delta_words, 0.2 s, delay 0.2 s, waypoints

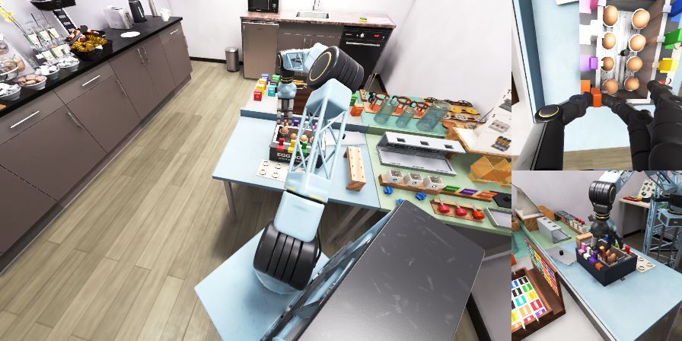R 180 630 953, 11 99 -13, -25 -10 -96, 10, tips 0 -17 176, 30 95 176, 0 16 178, -30 95 176. Camera 1583, 0 77 64, 100 0 0

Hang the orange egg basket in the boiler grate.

R right 1 up 5 near 1 cw 1 close 10t500514494i500500500m500479490r500500500
